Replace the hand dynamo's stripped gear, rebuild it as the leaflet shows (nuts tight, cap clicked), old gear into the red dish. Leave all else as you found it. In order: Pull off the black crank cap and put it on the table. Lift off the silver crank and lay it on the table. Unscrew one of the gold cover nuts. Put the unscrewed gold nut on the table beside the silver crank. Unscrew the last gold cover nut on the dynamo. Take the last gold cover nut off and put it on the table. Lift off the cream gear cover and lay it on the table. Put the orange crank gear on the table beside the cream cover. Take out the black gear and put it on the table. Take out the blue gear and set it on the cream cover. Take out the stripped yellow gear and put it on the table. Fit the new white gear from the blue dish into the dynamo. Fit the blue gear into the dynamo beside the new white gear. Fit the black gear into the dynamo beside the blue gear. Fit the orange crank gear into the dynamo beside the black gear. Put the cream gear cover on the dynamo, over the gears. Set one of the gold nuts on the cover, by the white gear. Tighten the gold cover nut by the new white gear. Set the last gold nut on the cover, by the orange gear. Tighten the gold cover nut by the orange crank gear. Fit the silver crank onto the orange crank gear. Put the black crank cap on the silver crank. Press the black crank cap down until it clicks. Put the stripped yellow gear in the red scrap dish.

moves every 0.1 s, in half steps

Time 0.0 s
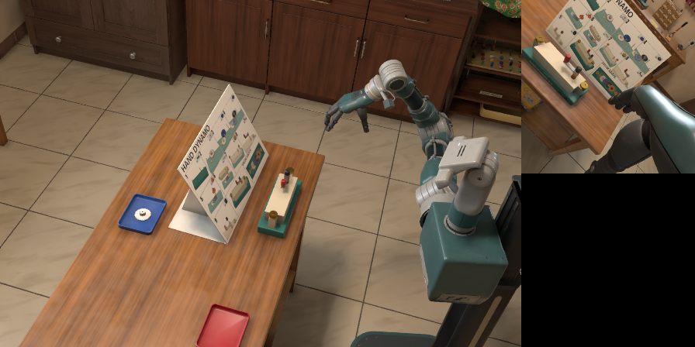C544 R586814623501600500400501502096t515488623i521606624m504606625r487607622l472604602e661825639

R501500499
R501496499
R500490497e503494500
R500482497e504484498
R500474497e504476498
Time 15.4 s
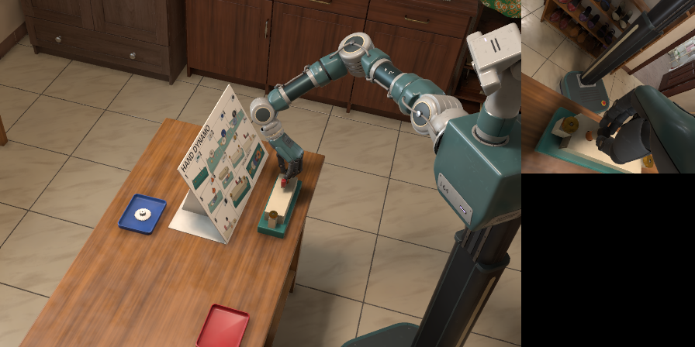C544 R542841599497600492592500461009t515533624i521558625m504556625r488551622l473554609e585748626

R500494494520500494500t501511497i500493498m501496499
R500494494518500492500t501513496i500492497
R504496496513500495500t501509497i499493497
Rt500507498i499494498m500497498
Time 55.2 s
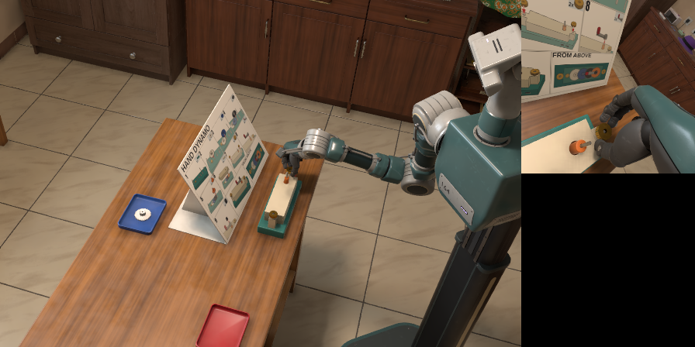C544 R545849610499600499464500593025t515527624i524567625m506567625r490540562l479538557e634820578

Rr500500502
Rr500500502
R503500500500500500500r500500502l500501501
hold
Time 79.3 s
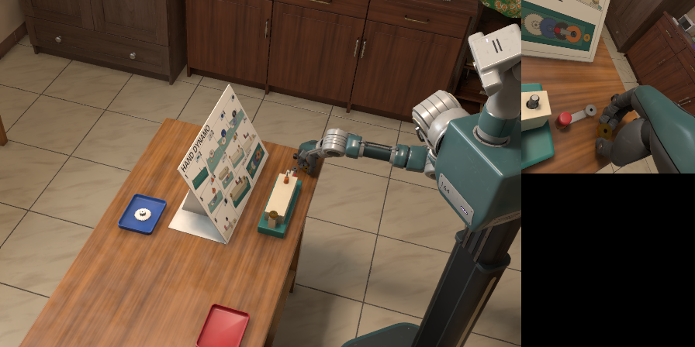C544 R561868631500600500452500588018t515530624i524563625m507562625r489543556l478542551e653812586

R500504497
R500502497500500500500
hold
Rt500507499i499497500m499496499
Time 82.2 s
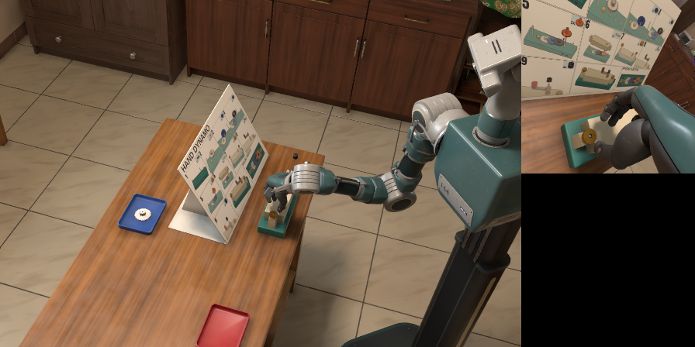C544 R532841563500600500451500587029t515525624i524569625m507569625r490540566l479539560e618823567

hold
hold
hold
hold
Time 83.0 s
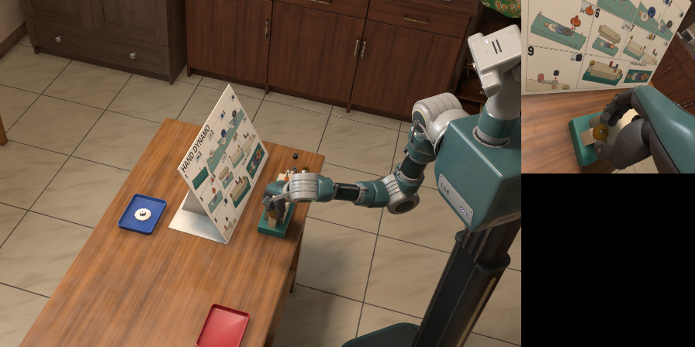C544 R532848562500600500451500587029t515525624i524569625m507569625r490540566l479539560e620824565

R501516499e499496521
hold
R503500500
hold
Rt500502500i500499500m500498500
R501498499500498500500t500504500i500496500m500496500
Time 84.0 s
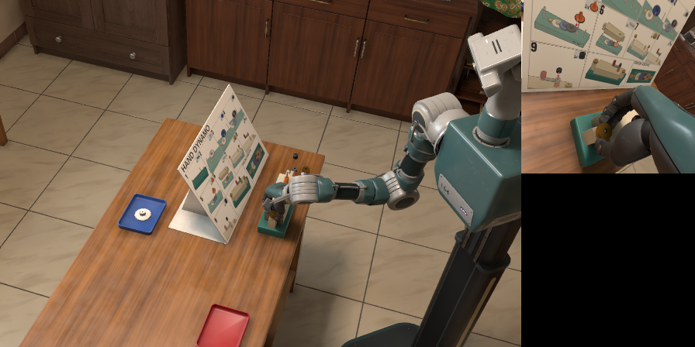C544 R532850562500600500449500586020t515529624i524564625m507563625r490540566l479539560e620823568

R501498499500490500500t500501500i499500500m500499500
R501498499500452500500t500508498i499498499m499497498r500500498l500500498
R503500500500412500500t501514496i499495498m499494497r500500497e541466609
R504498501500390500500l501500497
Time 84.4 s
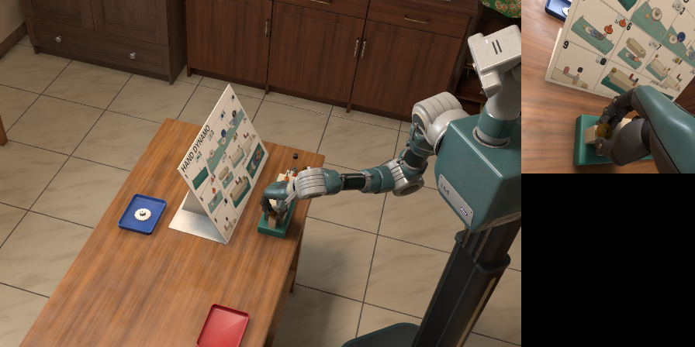C544 R532850562501600500424500565018t516530624i523563625m506563625r490540564l479539558e625820579

R501498501500386500500t500514496i499494498r500500497
R500498500500386500500i499493498m500494498r500500497l501501497e502402651
R500496500500388500500
R500496500500390500500t499515495i499492498m500493497r500500497l500500498
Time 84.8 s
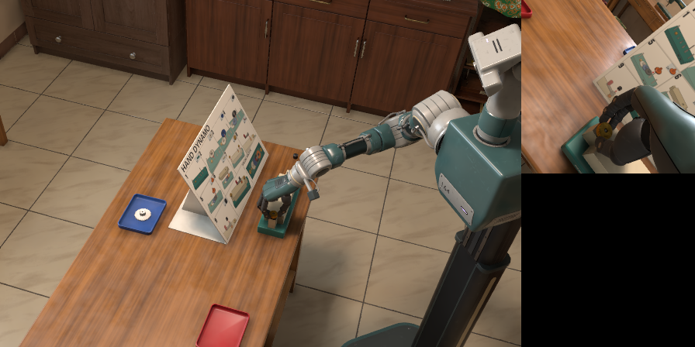C544 R532850563501600501402501480017t516531624i524563625m506563625r490540561l479540555e626801609

R500498500500394500500m500492497l500500498
R500496500500406500500r500501497l500500498
R500496500499420499500e403368552
R499496501500428500500l500501498
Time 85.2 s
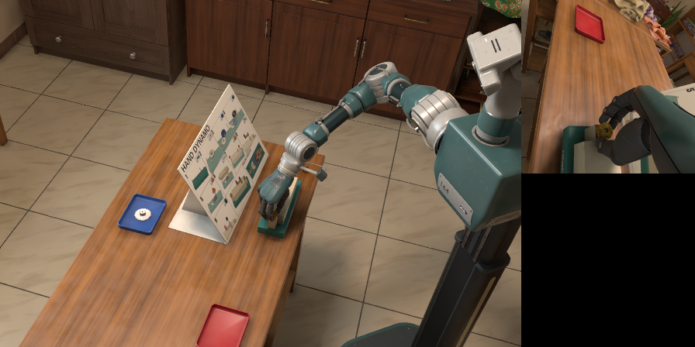C544 R532850563501600500434501425017t515531624i524563625m506563625r490541558l479540553e608772628

R497496503500430500500e441456502
R497496503500426500500r499501499
R497496503500422500500
R497496503500412500500t499514496r500501499l500501499
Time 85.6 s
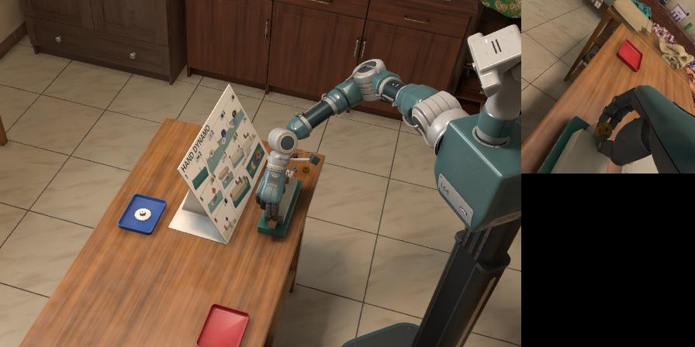C544 R532849563500600500483500401017t516532624i524564625m506563625r490541557l478541552e598770626

R499496501501398499500
R499496501501388499500
R499496501501386499500t499513496i498490497r500502499
R499494501501418499500
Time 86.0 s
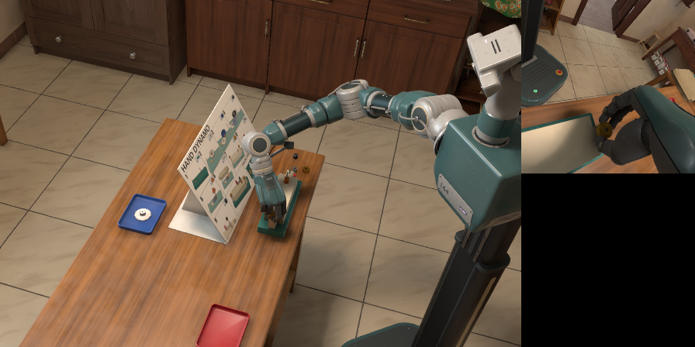C544 R531849562500600499557499418017t515532624i524564625m506563625r490543556l478542551e586780616

R499494501503462500500
R501496501503490500500
hold
R501496501t500512497i499492498
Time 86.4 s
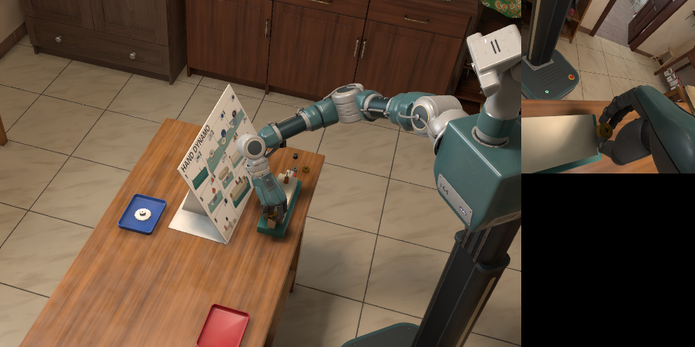C544 R531849562500600499564500423017t514531624i524563625m506563625r490543556l478542551e583782613

R501496499t500505499i499497499m500496499
R500496497501504501500t501500500i500501500m500501500
R500496497501536501500t501499500i500502500
R501498499500578500500t500499500i500502500m500502500
R503500500499604501500t500498500i500502500m500502500
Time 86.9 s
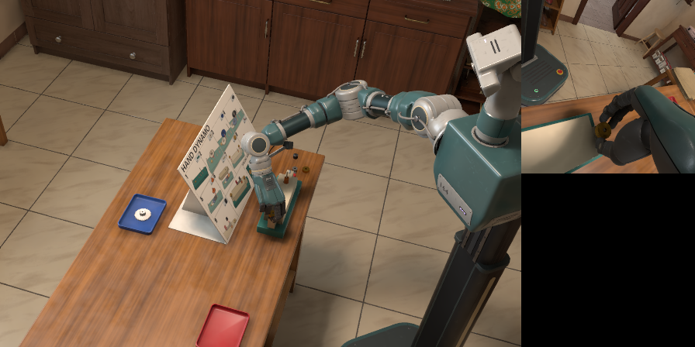C544 R531849562500600500549500413021t515530624i524566626m506565625r490543556l478542551e588780617

R503498500499612501500m500502500
R503498497499604501500
R503498497499588501500r500499501l500500501
R501500496500576503500t500499500r500498504l500498504
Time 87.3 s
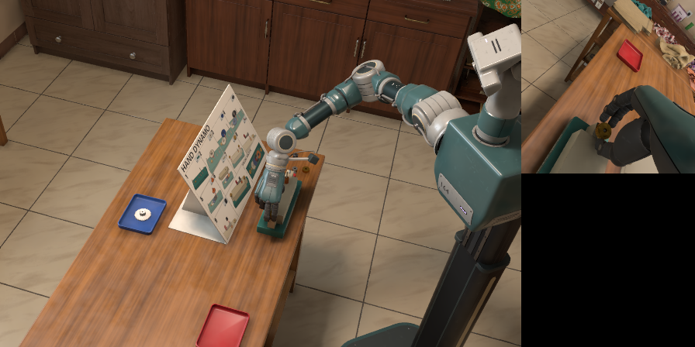C544 R531849563501600500469501405024t515528624i524567626m506567626r490543556l478542551e598769627

R503500494499572501500r500499503l500499503e536490514
R505500494497572503500t500498500r500498506l501498505e568552497
R506500497499574501500r500499505l501499504e588594481
R504498498499582501500t501500500r500499505l501499504
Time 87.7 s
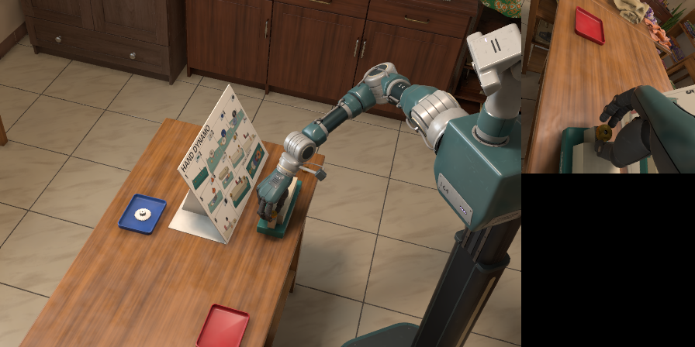C544 R531849562500600500431500428026t514526624i524567626m506567626r490541561l478540555e610776627

R503500500500594500500r500500502
R503502500500604500500r500500502
R501500499501610501500l500500501
R503500497501614501500l500500501
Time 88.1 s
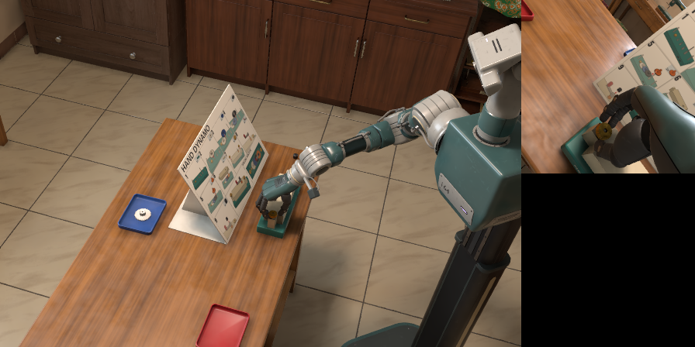C544 R532849563500600500400500498026t515526624i524567626m506567626r490541565l479539559e626803608

R503502497500616500500
R503502494500616500500r500500501
R503502494500616500500e456562353
R504500493501598499500e445536395
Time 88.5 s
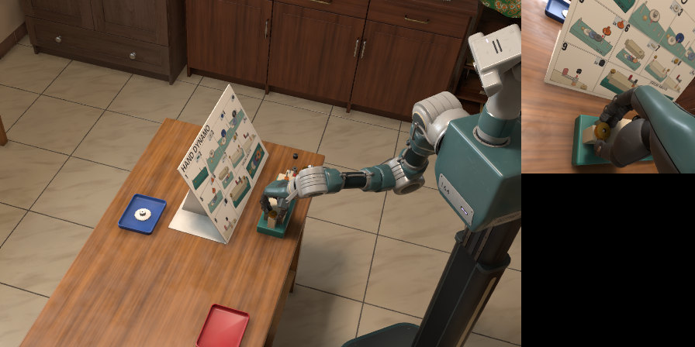C544 R532849563499600500431500572026t515526624i524567626m506567626r490541566l479539559e624821577

R503500494501556499500e460514449
hold
hold
hold
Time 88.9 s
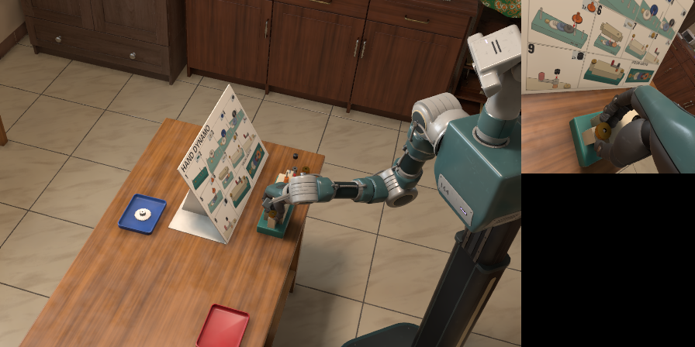C544 R532849563500600500451500587026t515526624i524567626m506567626r490541566l479539559e619823570

R501498496
hold
hold
R503500497
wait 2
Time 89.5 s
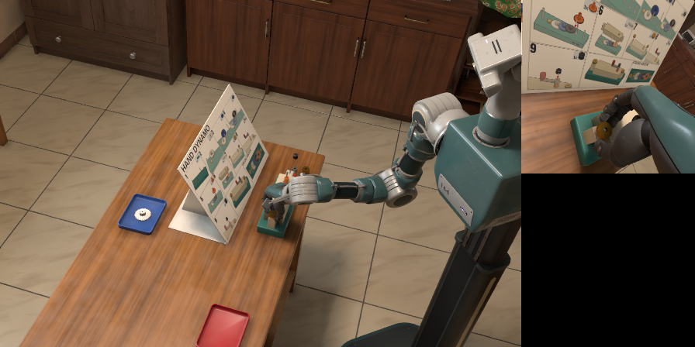C544 R532849562500600500451500587026t515526624i524567626m506567626r490541566l479539559e619823570

hold
R500498500t500505500i500495500m500495500
hold
R500498500500498500500t500505500i500494500m500495500
R501498499500490500500t500501499i499499499m500499499
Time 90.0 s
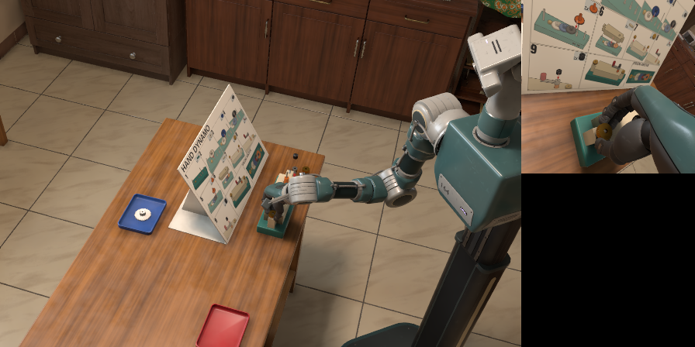C544 R531849562500600500450500586019t515529625i524563626m506564626r490541566l479539559e619823570

R503500500500452500500t500506498i499497499m500497498r500500499l500500499
R501500499500410500500t501510497i499496498m500495497r500500497l501500497e541464609
R503498500501390499500t501511497i499495499
R501498499501386499500r500500497
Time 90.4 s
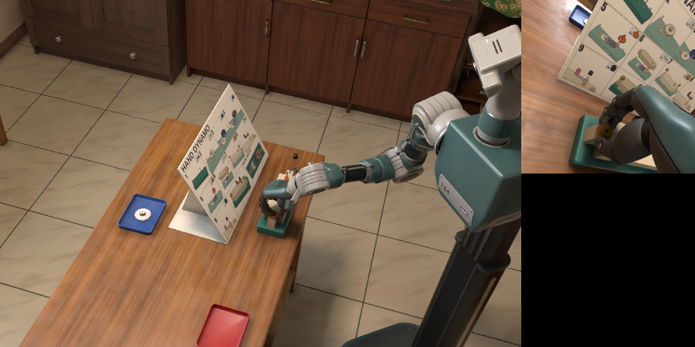C544 R531849562501600501409500541018t516530624i524563625m506563625r491541563l479539557e625816588

R501498499499386499500t499510497r500500497l501500498e502400649
R500496497499386499500l500500498
R500496497499388499500r499500497l500500498
R500496497500394500500r499500497l500500498
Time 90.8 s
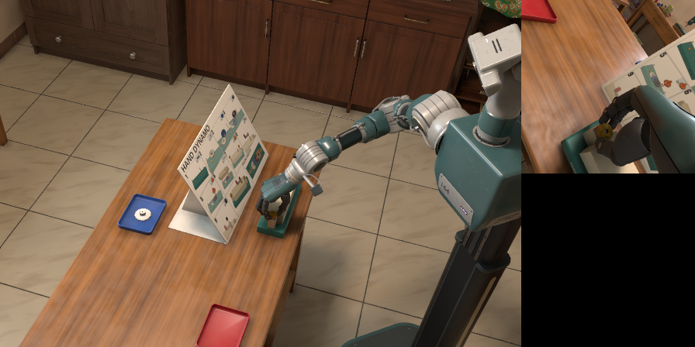C544 R531849563501600501404501471018t516530624i523563625m506563625r490540561l479539555e621793617

R498496496499406501500
R498496496497420500500r500501497l500501498
R497496497499430499500e413398520
R496496502501434499500
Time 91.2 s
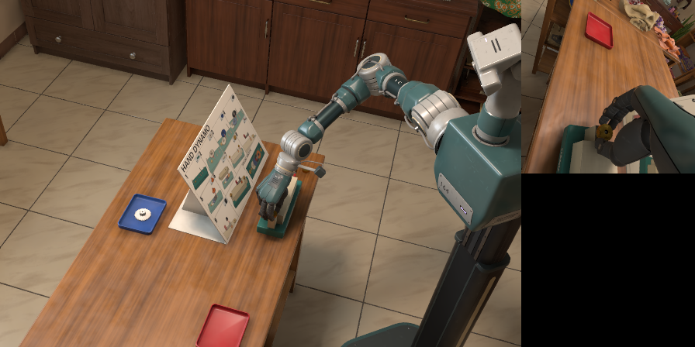C544 R531849562501600501443501418018t516529624i523562625m506562624r490541557l479540552e602766629

R496496502501430501500i500497499m500497499r500501499l500501499
R497496500500428500500
R499496499499418499500
R499498499501404499500t497511497r500501499l500501499
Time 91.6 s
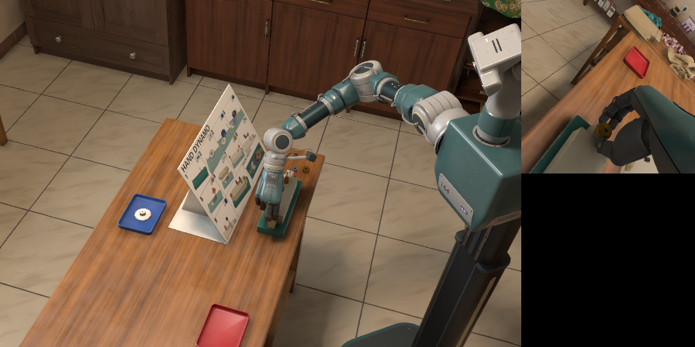C544 R531849563500600501486501401018t517530624i524563625m506563625r490542557l478541551e596770625

R500498497501390499500
R500496497501386499500
R500496497500406497500
R500496497501448499500
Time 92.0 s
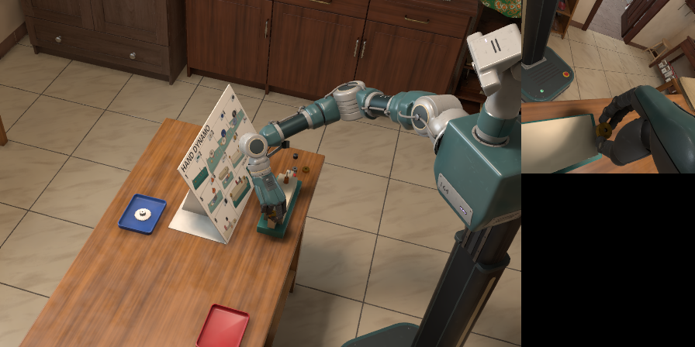C544 R531849562500600500557500418018t516531624i524564626m506563625r490543556l478542551e584780614

Rt498509498i499494498m500495499
hold
hold
Rt499505499i499497499m500497499
R501498496500510500500t500501500i500500501m500500499
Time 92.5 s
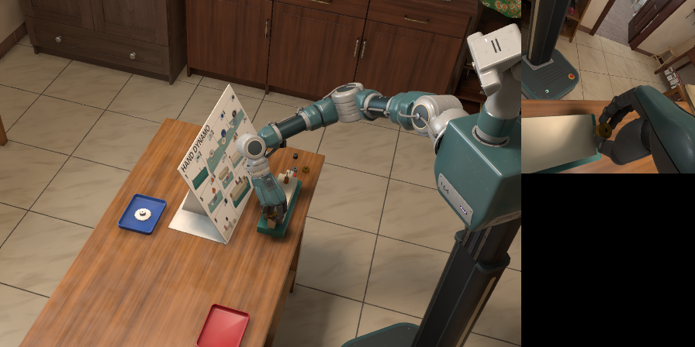C544 R531849562500600500563500422018t515531624i524564625m506563626r490543556l478542550e583781613

R500498497500548500500t500499500i500501500m500501500
R501498499500588500500t500499500i500502500m500502500
R503498500499608501500t500498499i500502499m500503500
R504498498500610503500m500503500
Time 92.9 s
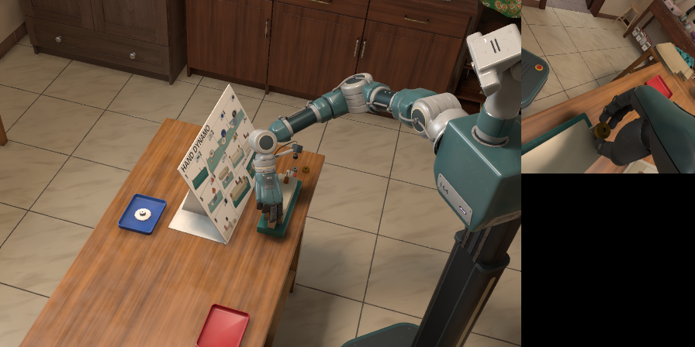C544 R530849562500600500516500401022t515528624i524566626m506565625r490543556l478542550e592776621

R503498497500596503500i500501500
R503500497499580501500r500499502l500499502e522442532
R501500499499572501500l501498502
R504500496499566501500e516472515
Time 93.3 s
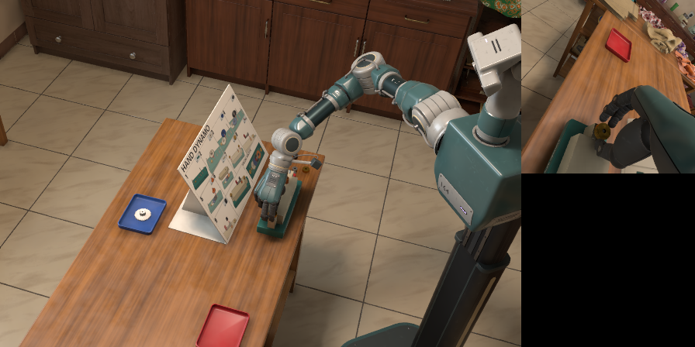C544 R531849563501600501460501408025t515527624i524567626m506567625r490542557l478541551e597763628

R504498493497564503500t500500501r500500502l501499502e544526505
R505500494499564501500e569572496
R506498497499568501500r500500502e584600480
R504500498499582501500l500500501
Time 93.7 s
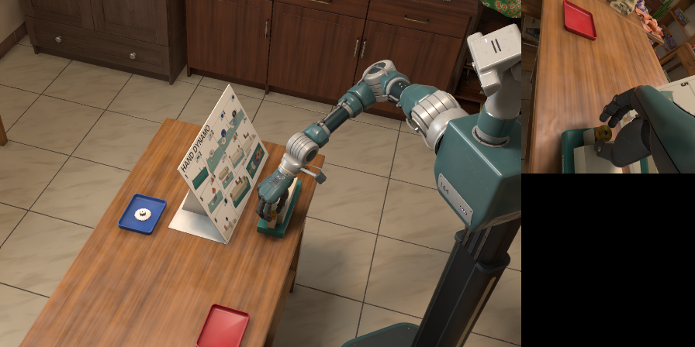C544 R531849562500600500420501440026t515526625i524567626m506567625r490541559l479540554e609774627

R501500499499598501500t501502500
R501500499500610500500
R501500499500614500500t500500499
R501502499501616501500
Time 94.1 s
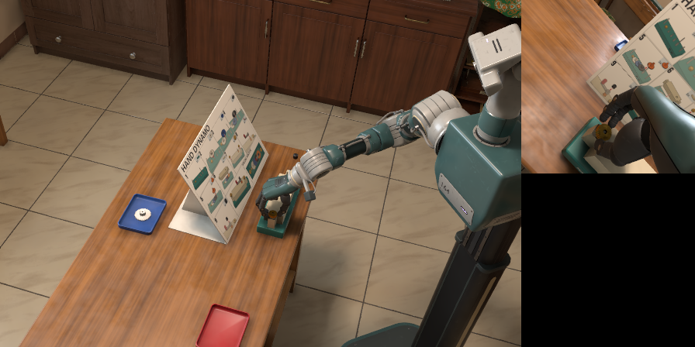C544 R531849563500600499400500501025t515528625i524567626m506567625r490541560l478540554e625804606

R501502496500616500500e486596356
R503500494500616500500
R503500494501610499500
R504500493501574499500
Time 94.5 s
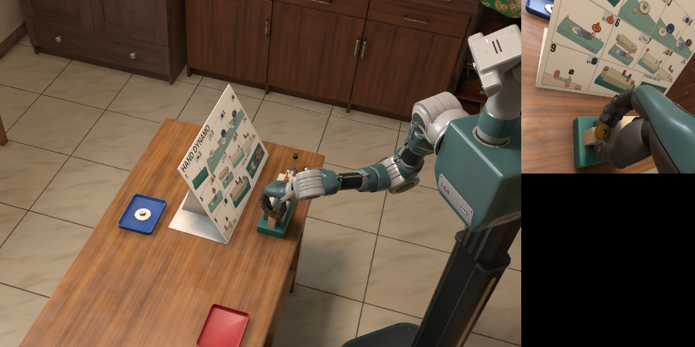C544 R531849563499600500440500580026t515526624i524567626m506567625r490541560l478540554e620821577

hold
R504502496500506497500t500500501r500500502l500500502
Ri499500500l500500503
Rr500500503l500499504
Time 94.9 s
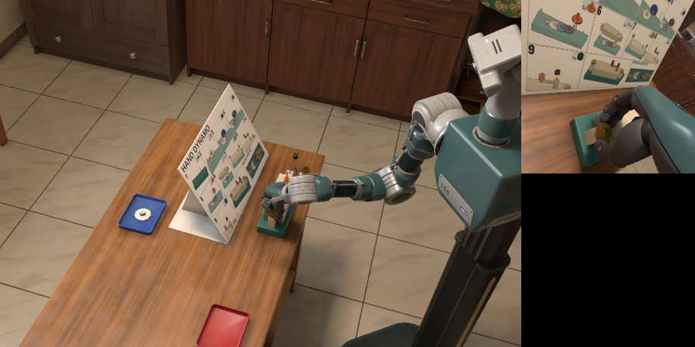C544 R531849562500600500452500588026t515526624i524567626m506567625r490541562l478540556e618822572

hold
R501498499r500500502l501500502
Rr500500502
R503498503
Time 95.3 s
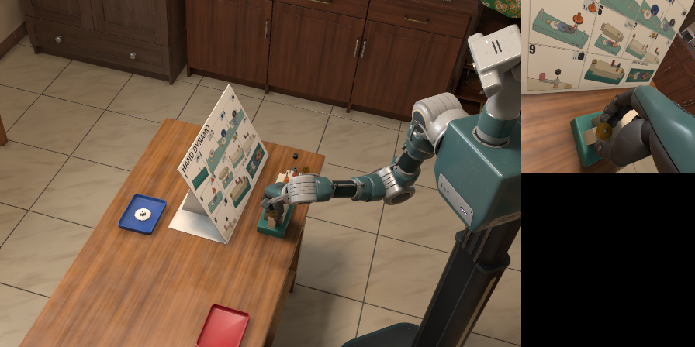C544 R531849562500600500451500587026t515527625i523567626m506567625r490541564l479539559e617822572

Rr500499501
hold
Rr500499501
hold
Rt500506500i500495500m500495500
R501498499500498500500
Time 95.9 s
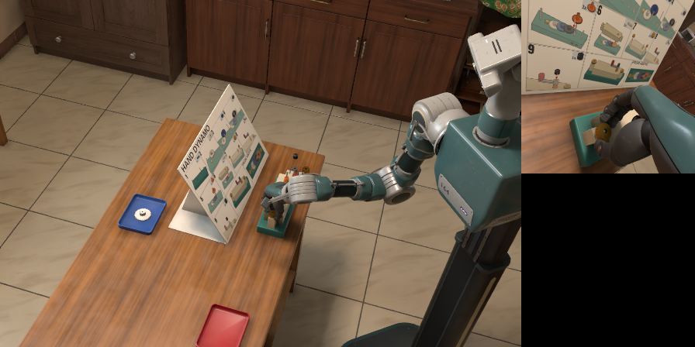C544 R531849562500600500451500587025t515527625i523567626m506567625r490540566l479539559e618822572

Ri500494500m500495500
R503500500500496500500t500504498i500498499m500500499
R503500500500476500500t501508497i500497498m500498498r500500498l500500499e511490535
R503500500500434500500t501512496i499496498m500496498r500500497l500500497
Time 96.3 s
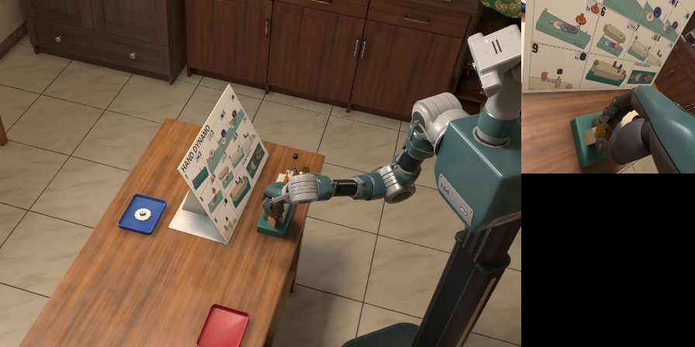C544 R531849562501600500449500586019t515529625i524564626m506563625r490540566l479539559e618821575

R500498500500402500500i499495499
R501498501500388500500r500500497e532428642
R500498500500384500500r500500497l501501498
R499498499500384500500l501501498
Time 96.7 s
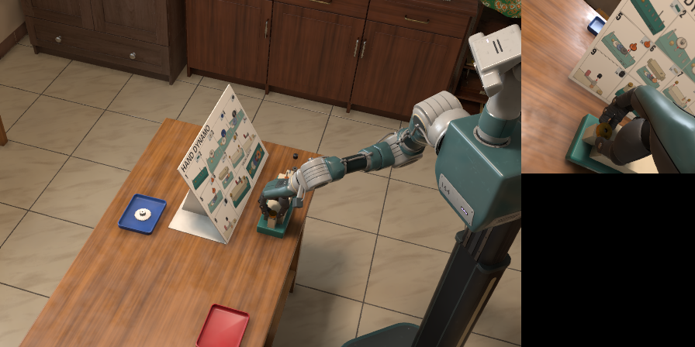C544 R531849563501600501406501533018t516531624i524563625m506563625r491540562l479539556e625808602

R500498497500386500500r500500497l500501498
R500498497499390499500
R498498496499400499500t499511497r499500497l500500498
R498496496497418500500
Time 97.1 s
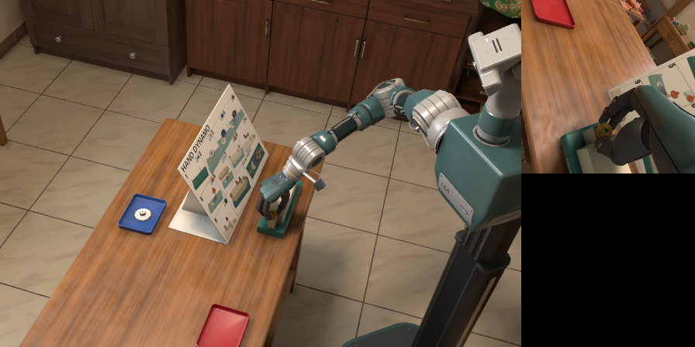C544 R531849563501600501415501448017t516531624i524563625m506563625r490540559l479541554e613779625

R498496496497432500500r500501498l500501498
R497496497500440500500e415404509
R496496502501440501500
R497496500500436500500r499501499l500501499
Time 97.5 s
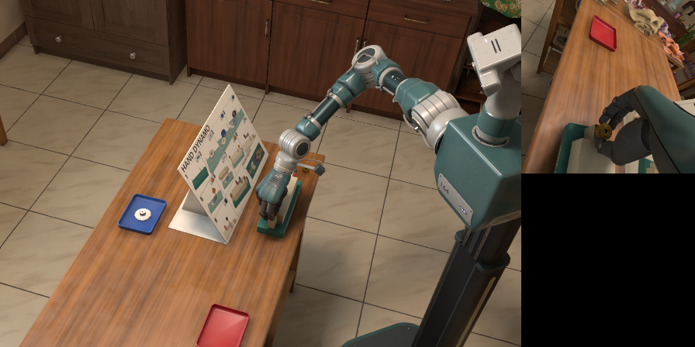C544 R531849563501600501447501415018t516530624i524563625m506562625r491541557l478542552e596760629

R499498499500432500500
R499498499499426499500
R499498499501412499500t498511497r500502499
R500498497501396499500
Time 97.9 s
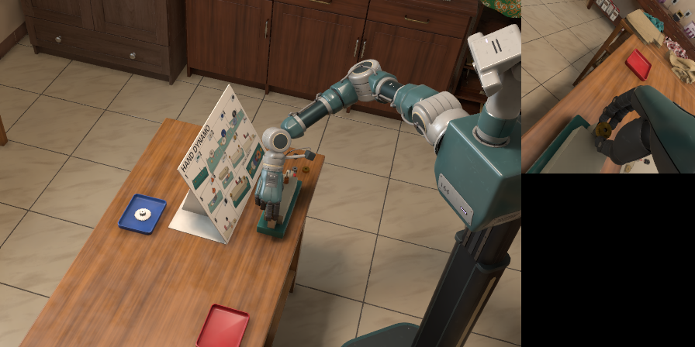C544 R531849563500600500499500400017t516531624i524564626m506563625r490542556l478542551e594771624

R501498496501386499500t498509498i499493498
R503496497500394497500
R501496499501434499500
hold
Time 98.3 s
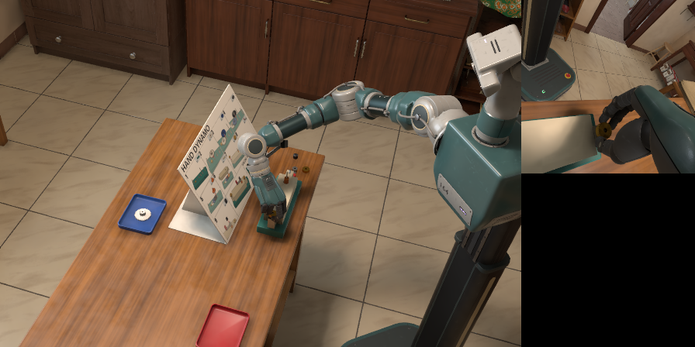C544 R531849562500600499562499421017t516531624i524564626m506563625r490543555l478542551e583780614

R501496499501496499500
R501498499
hold
Rt499507498i499495499m500497499
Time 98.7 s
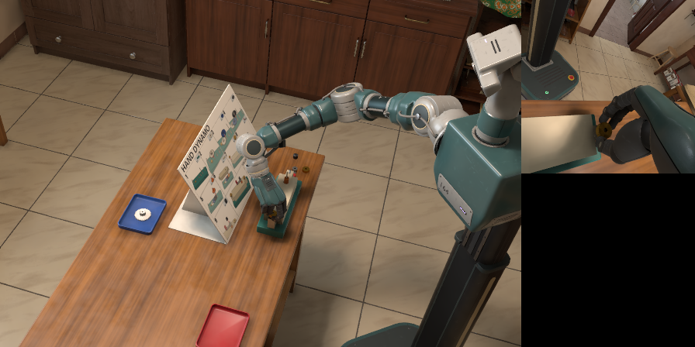C544 R531849562501600500563499422017t515531624i524564626m506564625r490543555l478542551e582781613

R503498497501500501500t500502500i500499500m500499500
R503498497501512501500t500499500i500501500m500501500
R501498499501552501500t500499500i500501500m500502500
R501500499499590501500t500498500i500502500m500502500
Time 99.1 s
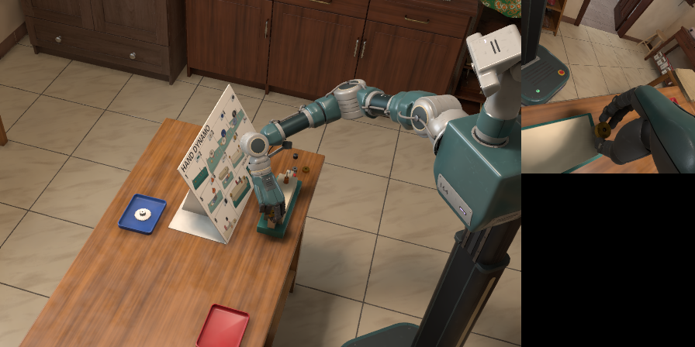C544 R530849562500600501543501410021t515529625i524566626m506565625r490543555l478542551e585780615

R503498500499610501500t500498500i500502500m500503500
R503498500499610501500t500497500i500502500m500502500e550432555
R501498499500594503500m500501500r500499501l500499501
R500498497499578504500i499500500r500499502l501498504
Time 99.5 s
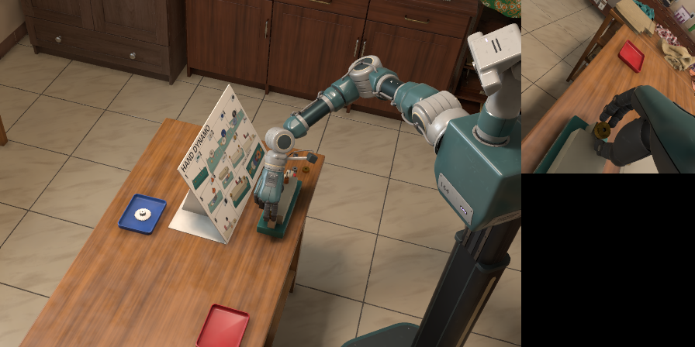C544 R531849563501600501472501404026t515527625i524568626m506567625r490542556l478542552e595767626

R501500496497568503500r500499505l500499503
R504500496499562501500r500499504l501498505e505460513
R505498494497558500500r500498506l500500503e531512507
R505498494497558500500r500499505l500500502e569570502
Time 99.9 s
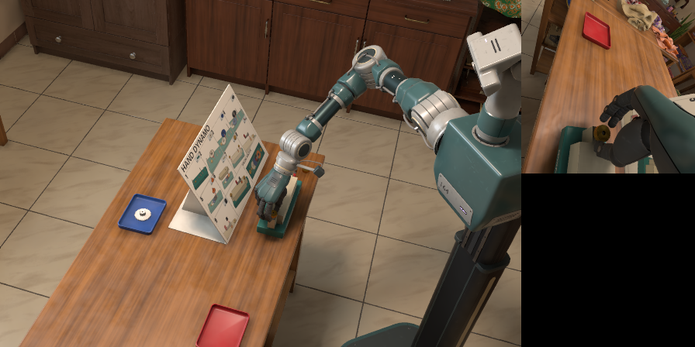C544 R531849562501600500433500426028t515525625i523568626m506567625r490540562l478540557e598760629

R506500497499560501500r500499504l500500502e587604488
R504500498501572501500
R503500500501590501500r500500501
R501500501501604501500
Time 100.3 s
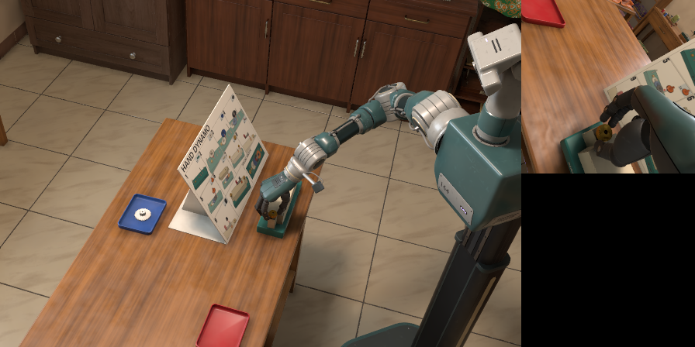C544 R531849563500600500407500464027t515526625i523568626m506567625r490540565l478540558e617786622

R500500500500612500500l501499501
R501500499500614500500
R503500497501616501500r500500501
R501500496501616501500e475584357
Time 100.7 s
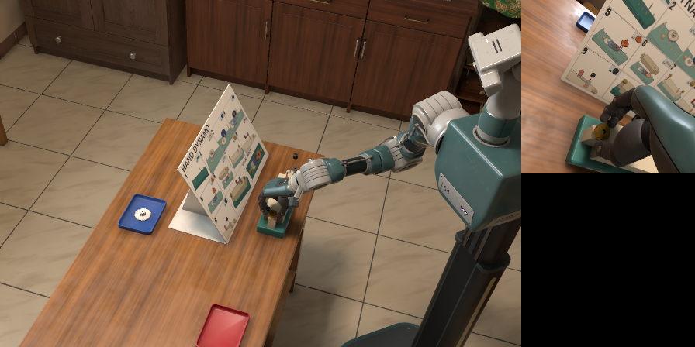C544 R531849563500600500410500543027t515526625i523568626m506567625r490540566l479539559e625812595

R503502494500614500500
R503502494501590499500
R504500493501546499500
hold
